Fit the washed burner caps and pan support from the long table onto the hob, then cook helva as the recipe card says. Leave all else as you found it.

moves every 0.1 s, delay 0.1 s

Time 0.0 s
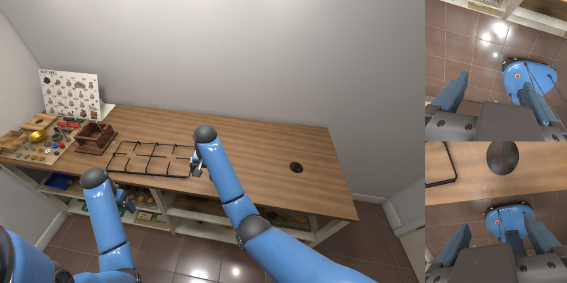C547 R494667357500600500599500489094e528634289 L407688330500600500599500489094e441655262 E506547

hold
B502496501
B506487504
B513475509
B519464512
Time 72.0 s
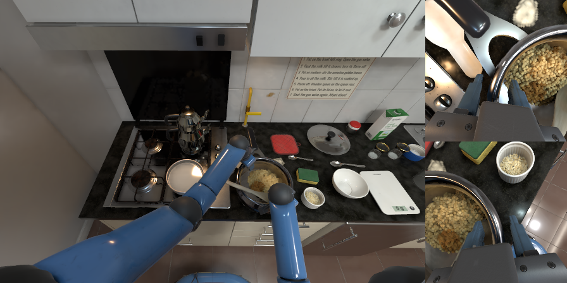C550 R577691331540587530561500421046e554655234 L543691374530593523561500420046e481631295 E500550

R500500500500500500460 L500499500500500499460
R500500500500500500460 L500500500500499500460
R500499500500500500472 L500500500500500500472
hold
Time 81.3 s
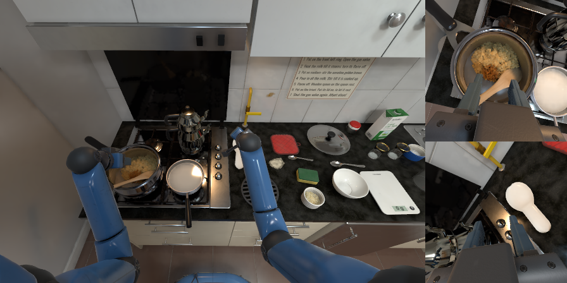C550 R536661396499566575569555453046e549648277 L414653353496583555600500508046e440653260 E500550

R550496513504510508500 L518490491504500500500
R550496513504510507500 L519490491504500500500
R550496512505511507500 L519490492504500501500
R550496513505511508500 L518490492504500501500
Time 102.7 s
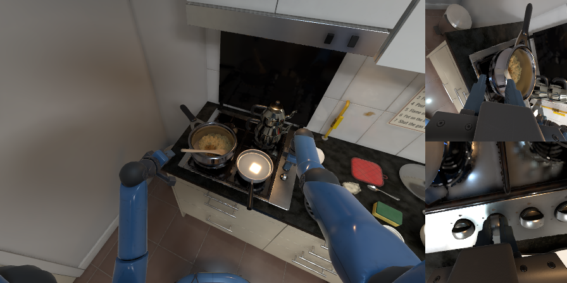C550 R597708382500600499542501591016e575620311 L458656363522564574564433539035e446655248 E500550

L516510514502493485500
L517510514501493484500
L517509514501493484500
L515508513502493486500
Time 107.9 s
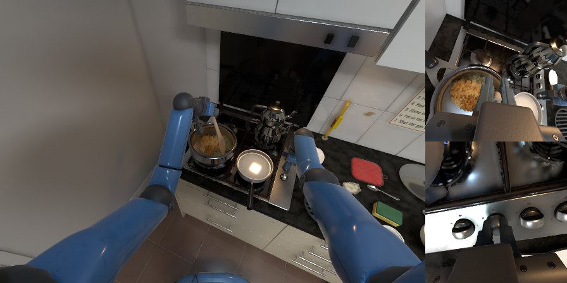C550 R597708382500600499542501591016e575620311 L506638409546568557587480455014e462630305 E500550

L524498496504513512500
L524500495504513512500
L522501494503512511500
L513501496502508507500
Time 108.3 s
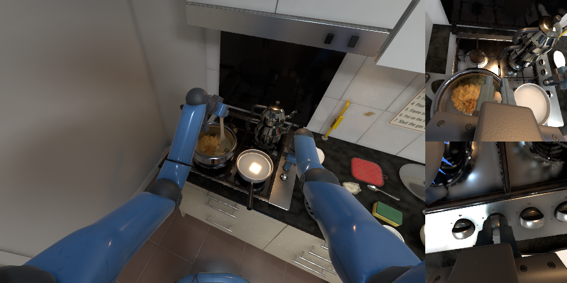C550 R597708382500600499542501591016e575620311 L516638407544573552578498438014e467626307 E500550

L505500499
hold
hold
hold
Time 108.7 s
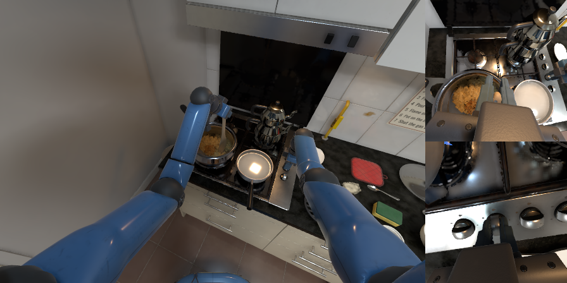C550 R597708382500600499542501591016e575620311 L518638407544574552576500436014e468626307 E500550

hold
hold
hold
hold
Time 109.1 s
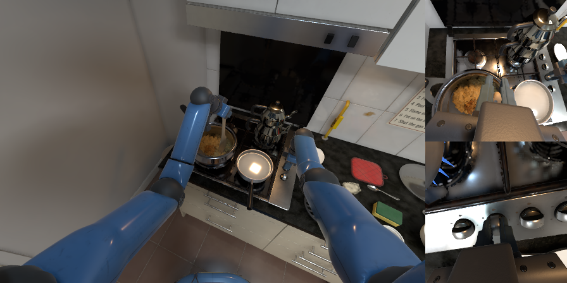C550 R597708382500600499542501591016e575620312 L517638407544573552577500436014e468626307 E500550

hold
hold
hold
hold
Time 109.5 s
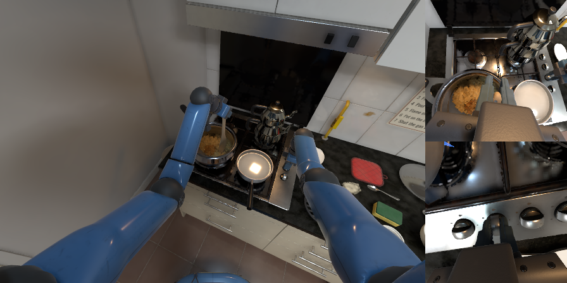C550 R597708382500600499542501591016e575620311 L517638407544573552577499436014e468626307 E500550

hold
hold
hold
hold
hold
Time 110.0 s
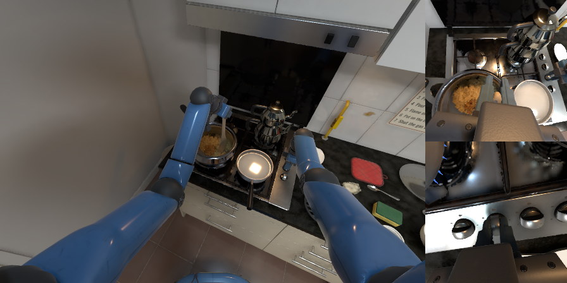C550 R597708382500600499542501591016e575620312 L517638407544573552577499436014e468626307 E500550

hold
hold
hold
hold
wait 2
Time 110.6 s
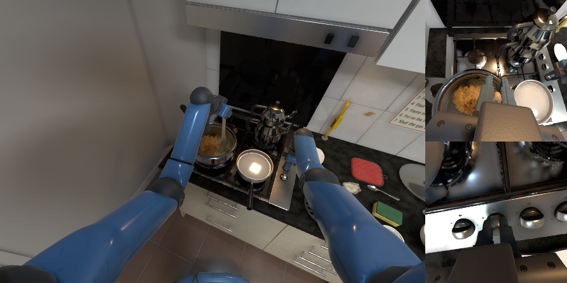C550 R597708382500600499542501591016e575620312 L517638407544573552577499436014e468626307 E500550

hold
hold
hold
hold
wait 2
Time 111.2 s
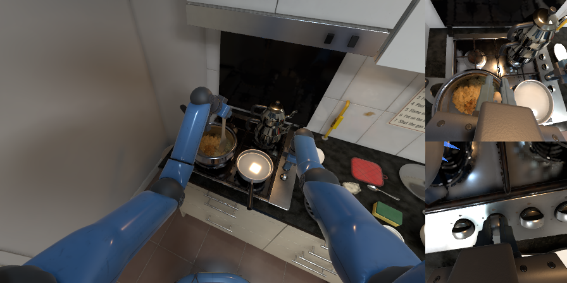C550 R597708382500600499542501591016e575620312 L517638407544573552577499436014e468626307 E500550

hold
hold
hold
hold
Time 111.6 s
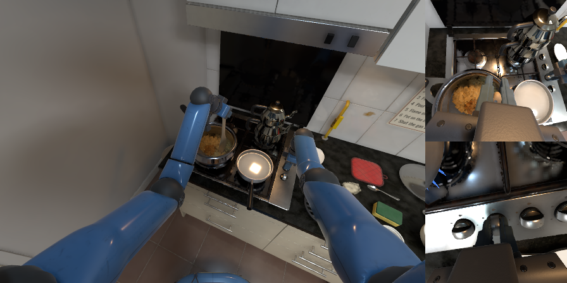C550 R597708382500600499542501591016e575620312 L517638407544573552577499436014e468626307 E500550

hold
hold
hold
hold
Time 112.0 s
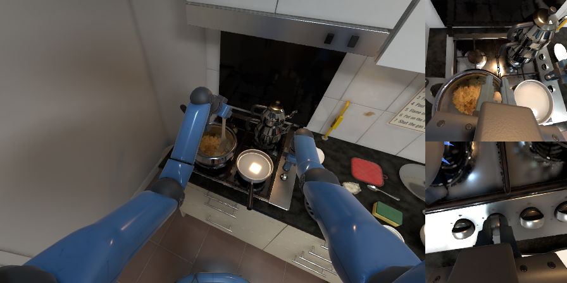C550 R597708382500600499542501591016e575620312 L517638407544573552577499436014e468626307 E500550

hold
hold
hold
hold
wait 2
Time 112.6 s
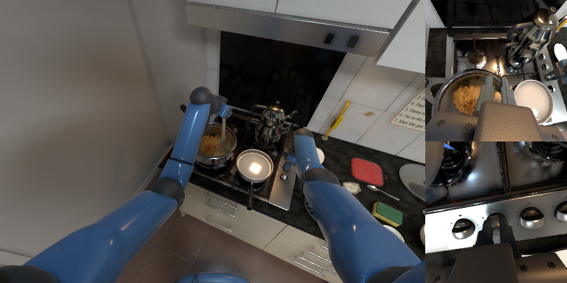C550 R597708382500600499542501591016e575620312 L517638407544573552577499436014e468626307 E500550

hold
hold
hold
hold
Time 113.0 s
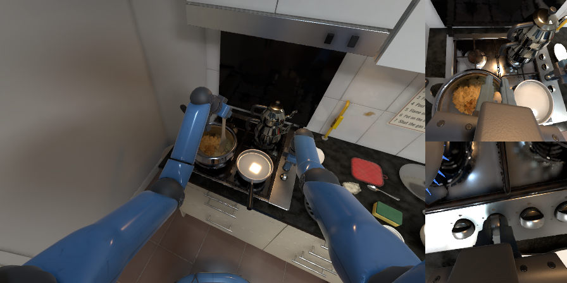C550 R597708382500600499542501591016e575620312 L517638407544573552577499436014e468626307 E500550

hold
hold
hold
hold
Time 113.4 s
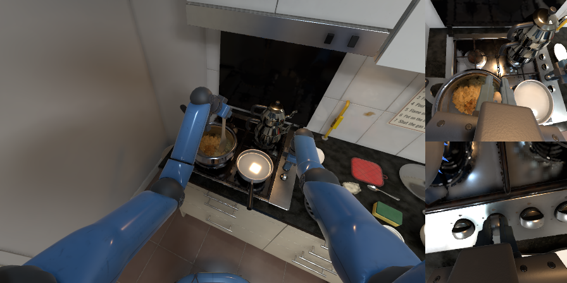C550 R597708382500600499542501591016e575620312 L517638407544573552577499436014e468626307 E500550

hold
hold
hold
hold
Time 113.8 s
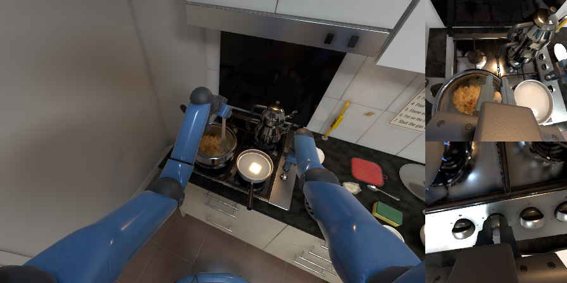C550 R597708382500600499542501591016e575620312 L517638407544573552577499436014e468626307 E500550

hold
hold
hold
hold
hold
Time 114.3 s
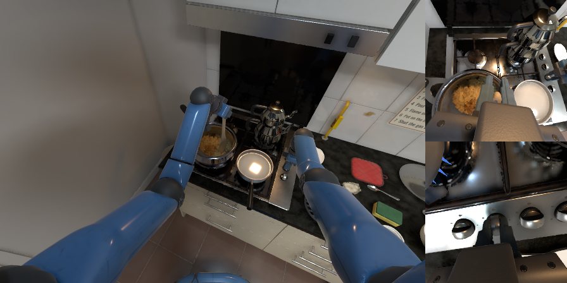C550 R597708382500600499542501591016e575620312 L517638407544573552577499436014e468626307 E500550

hold
hold
hold
hold
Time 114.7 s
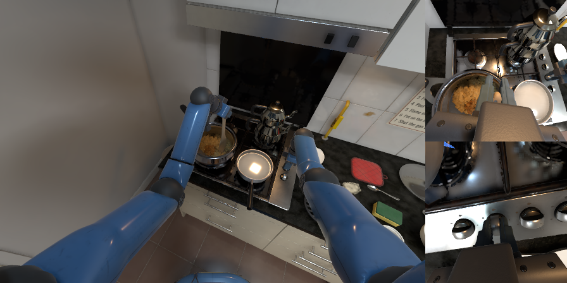C550 R597708382500600499542501591016e575620312 L517638407544573552577499436014e468626307 E500550

hold
hold
hold
hold
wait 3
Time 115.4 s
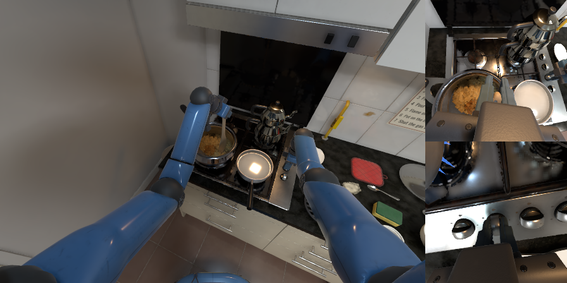C550 R597708382500600499542501591016e575620312 L517638407544573552577499436014e468626307 E500550

hold
hold
hold
hold
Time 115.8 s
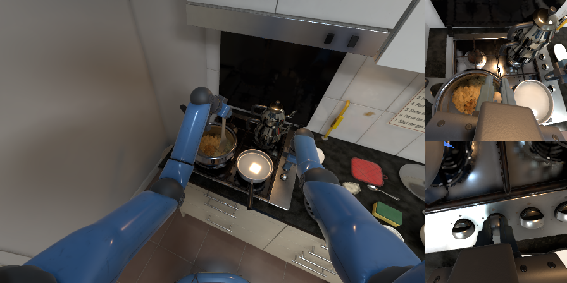C550 R597708382500600499542501591016e575620312 L517638407544573552577499436014e468626307 E500550

hold
hold
hold
hold
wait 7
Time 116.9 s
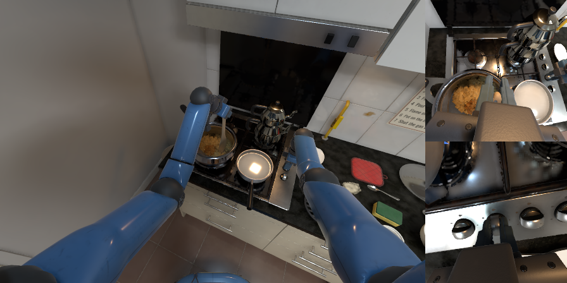C550 R597708382500600499542501591016e575620312 L517638407544573552577499436014e468626307 E500550

hold
hold
hold
hold
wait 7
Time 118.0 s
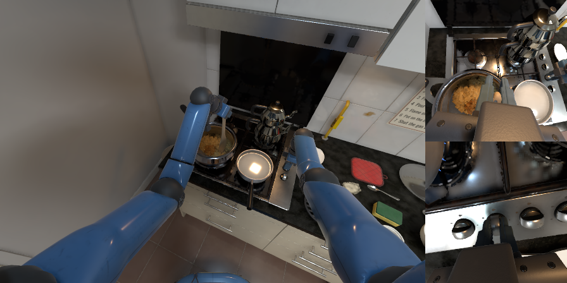C550 R597708382500600499542501591016e575620312 L517638407544573552577499436014e468626307 E500550

hold
hold
hold
hold
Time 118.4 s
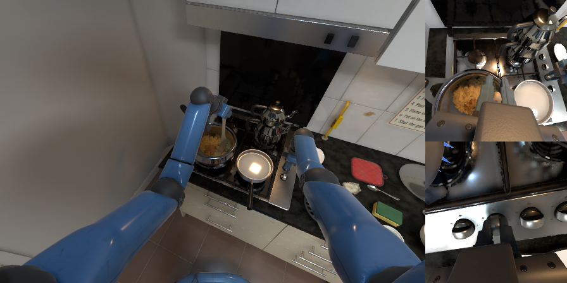C550 R597708382500600499542501591016e575620312 L517638407544573552577499436014e468626307 E500550

hold
hold
hold
hold
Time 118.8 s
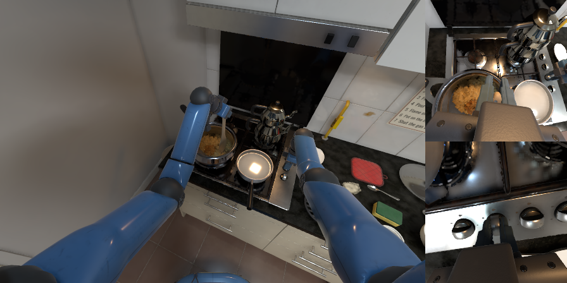C550 R597708382500600499542501591016e575620312 L517638407544573552577499436014e468626307 E500550

hold
hold
hold
hold
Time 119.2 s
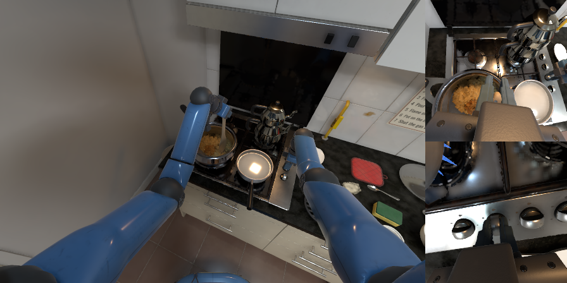C550 R597708382500600499542501591016e575620312 L517638407544573552577499436014e468626307 E500550

hold
hold
hold
hold
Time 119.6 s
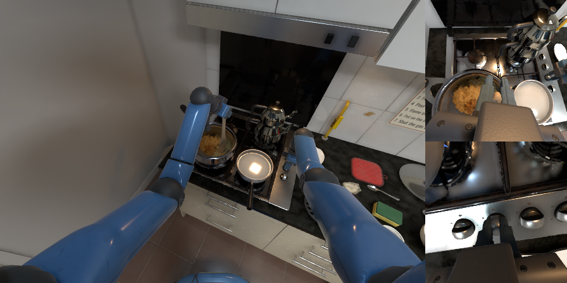C550 R597708382500600499542501591016e575620312 L517638407544573552577499436014e468626307 E500550

hold
hold
hold
hold
hold
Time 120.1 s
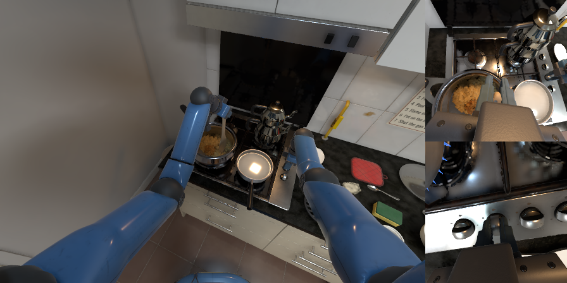C550 R597708382500600499542501591016e575620312 L517638407544573552577499436014e468626307 E500550

hold
hold
hold
hold
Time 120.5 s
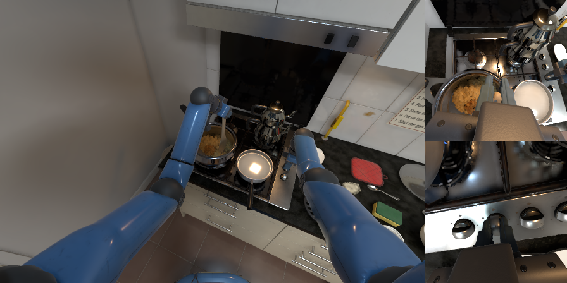C550 R597708382500600499542501591016e575620312 L517638407544573552577499436014e468626307 E500550

hold
hold
hold
hold
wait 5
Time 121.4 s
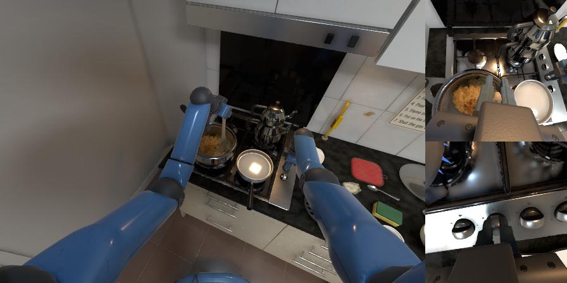C550 R597708382500600499542501591016e575620312 L517638407544573552577499436014e468626307 E500550

hold
hold
hold
hold
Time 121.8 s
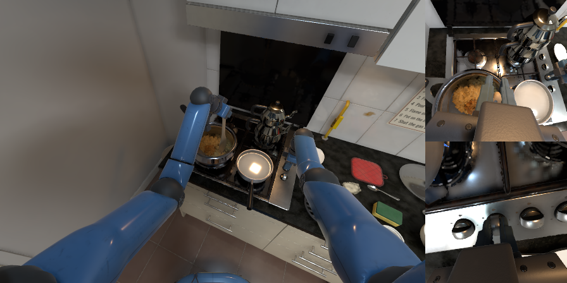C550 R597708382500600499542501591016e575620312 L517638407544573552577499436014e468626307 E500550

hold
hold
hold
hold
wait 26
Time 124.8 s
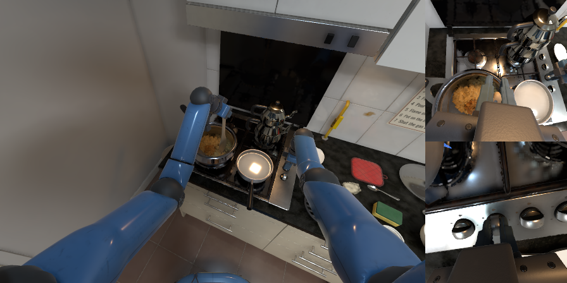C550 R597708382500600499542501591016e575620312 L517638407544573552577499436014e468626307 E500550

hold
hold
hold
hold
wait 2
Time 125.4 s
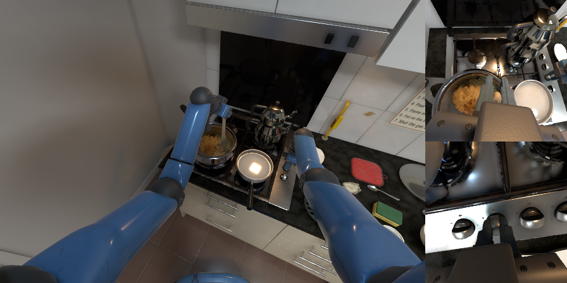C550 R597708382500600499542501591016e575620312 L517638407544573552577499436014e468626307 E500550

hold
hold
hold
hold
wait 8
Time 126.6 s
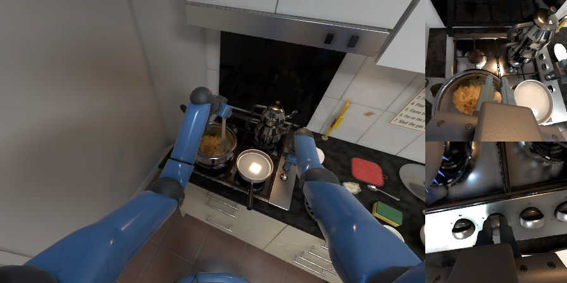C550 R597708382500600499542501591016e575620312 L517638407544573552577499436014e468626307 E500550

hold
hold
hold
hold
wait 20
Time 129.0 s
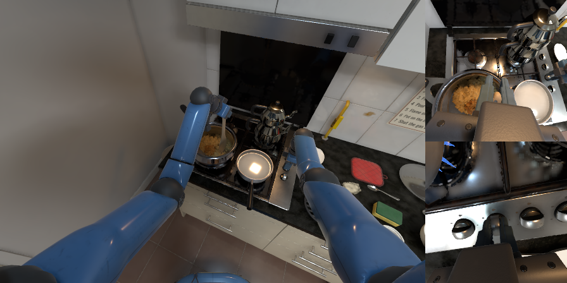C550 R597708382500600499542501591016e575620312 L517638407544573552577499436014e468626307 E500550

hold
hold
hold
hold
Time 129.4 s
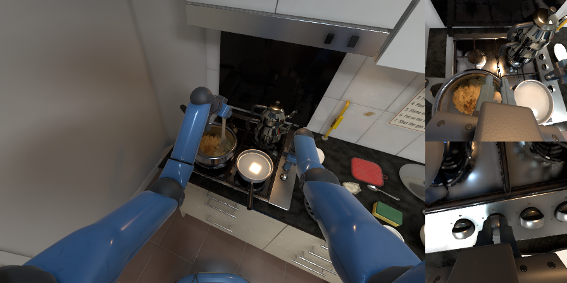C550 R597708382500600499542501591016e575620312 L517638407544573552577499436014e468626307 E500550

hold
hold
hold
hold
hold
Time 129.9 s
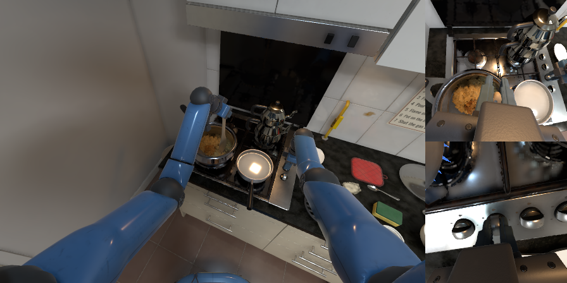C550 R597708382500600499542501591016e575620312 L517638407544573552577499436014e468626307 E500550

hold
hold
hold
hold
hold
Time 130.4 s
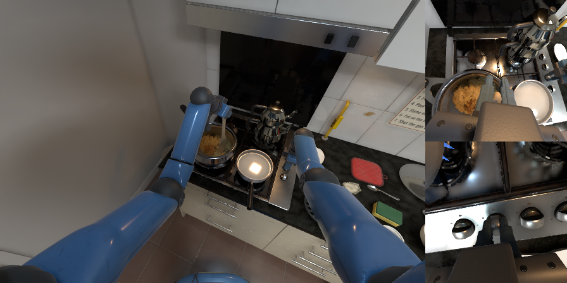C550 R597708382500600499542501591016e575620312 L517638407544573552577499436014e468626307 E500550

hold
hold
hold
hold
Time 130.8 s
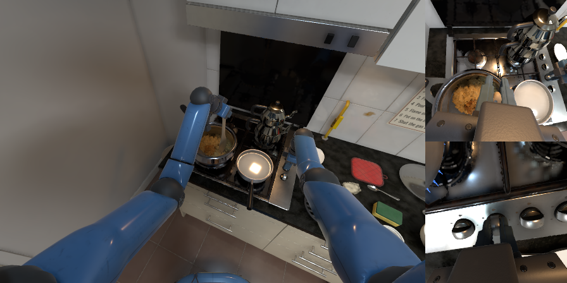C550 R597708382500600499542501591016e575620312 L517638407544573552577499436014e468626307 E500550

hold
hold
hold
hold
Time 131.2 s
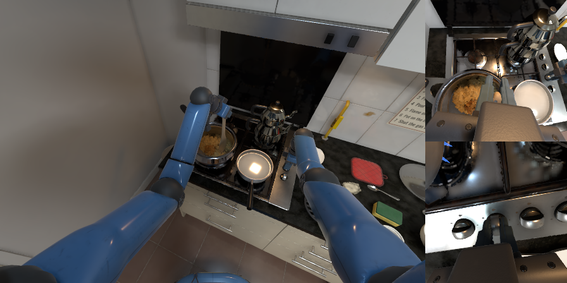C550 R597708382500600499542501591016e575620312 L517638407544573552577499436014e468626307 E500550

hold
hold
hold
hold
hold
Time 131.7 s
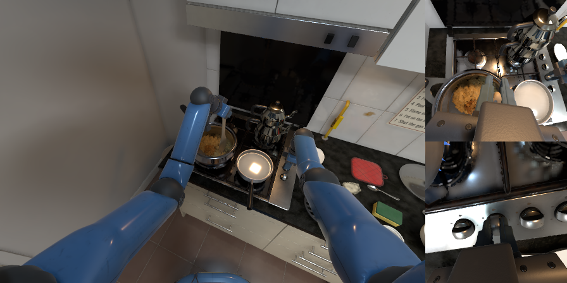C550 R597708382500600499542501591016e575620312 L517638407544573552577499436014e468626307 E500550

hold
hold
hold
hold
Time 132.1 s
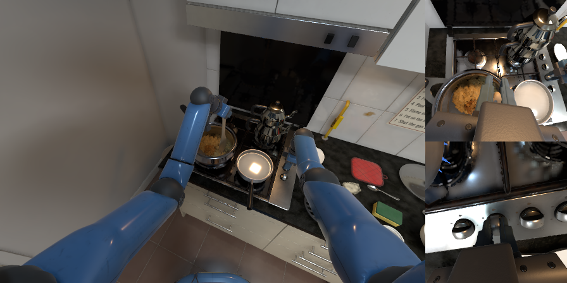C550 R597708382500600499542501591016e575620312 L517638407544573552577499436014e468626307 E500550

hold
hold
hold
hold
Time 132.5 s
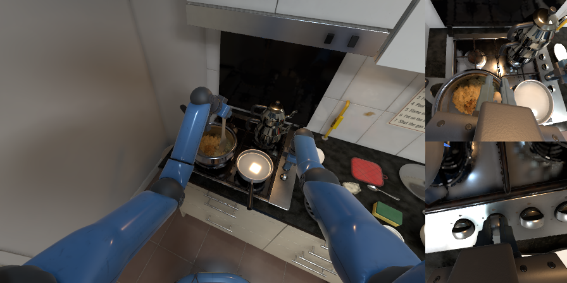C550 R597708382500600499542501591016e575620312 L517638407544573552577499436014e468626307 E500550

hold
hold
hold
hold
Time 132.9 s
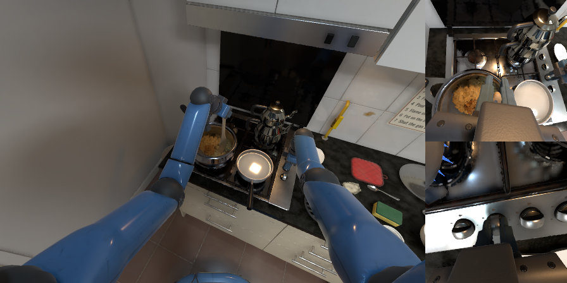C550 R597708382500600499542501591016e575620312 L517638407544573552577499436014e468626307 E500550

hold
hold
hold
hold
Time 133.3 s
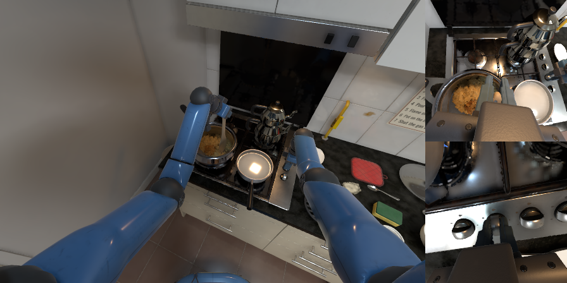C550 R597708382500600499542501591016e575620312 L517638407544573552577499436014e468626307 E500550

hold
hold
hold
hold
hold
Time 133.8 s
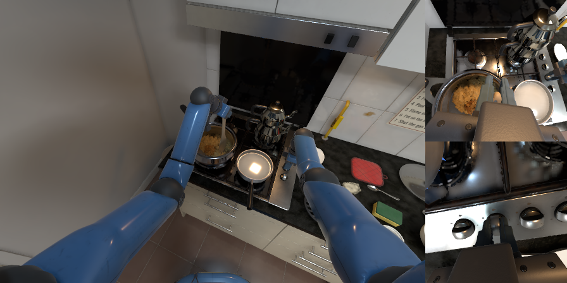C550 R597708382500600499542501591016e575620312 L517638407544573552577499436014e468626307 E500550

hold
hold
hold
hold
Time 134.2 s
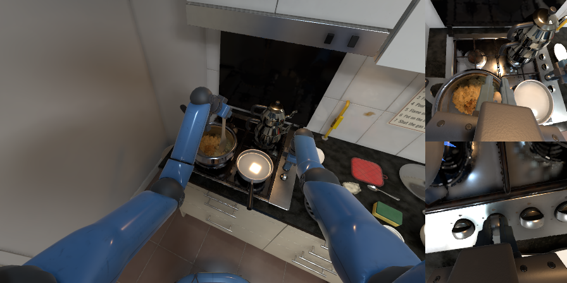C550 R597708382500600499542501591016e575620312 L517638407544573552577499436014e468626307 E500550

hold
hold
hold
hold
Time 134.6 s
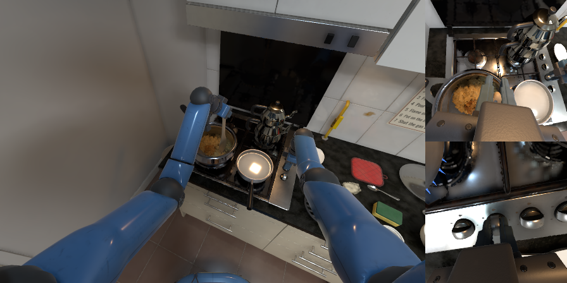C550 R597708382500600499542501591016e575620312 L517638407544573552577499436014e468626307 E500550

hold
hold
hold
hold
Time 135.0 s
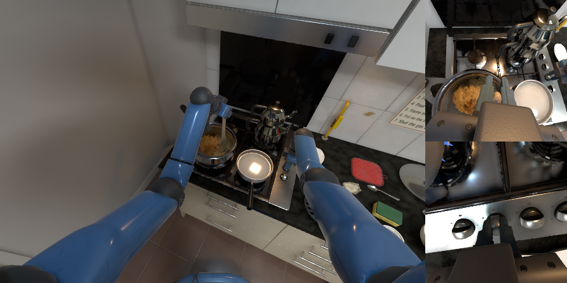C550 R597708382500600499542501591016e575620312 L517638407544573552577499436014e468626307 E500550

hold
hold
hold
hold
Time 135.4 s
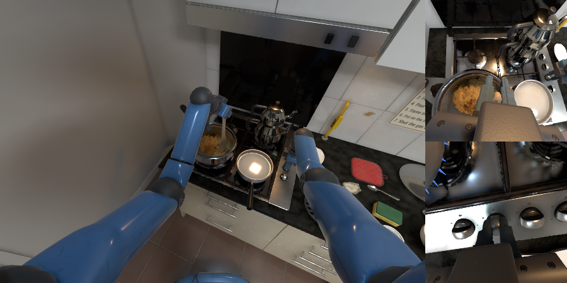C550 R597708382500600499542501591016e575620312 L517638407544573552577499436014e468626307 E500550

hold
hold
hold
hold
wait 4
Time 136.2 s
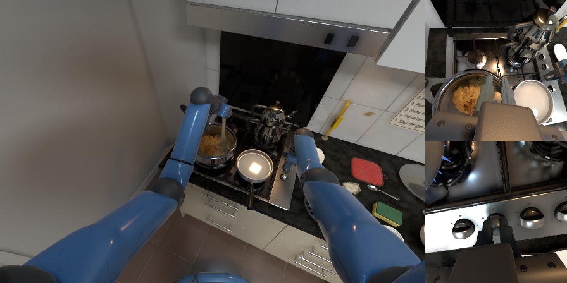C550 R597708382500600499542501591016e575620312 L517638407544573552577499436014e468626307 E500550

hold
hold
hold
hold
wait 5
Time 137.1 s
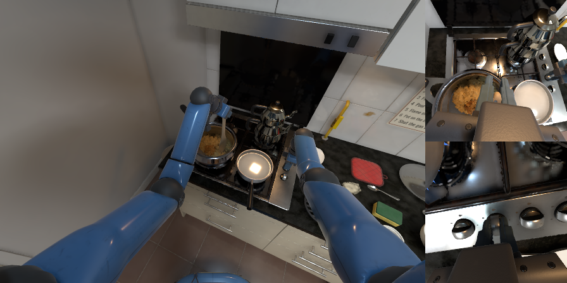C550 R597708382500600499542501591016e575620312 L517638407544573552577499436014e468626307 E500550

hold
hold
hold
hold
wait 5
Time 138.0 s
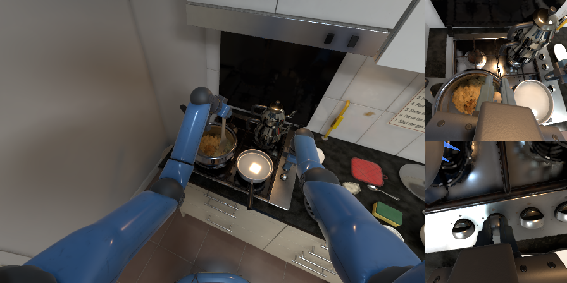C550 R597708382500600499542501591016e575620312 L517638407544573552577499436014e468626307 E500550

hold
hold
hold
hold
hold
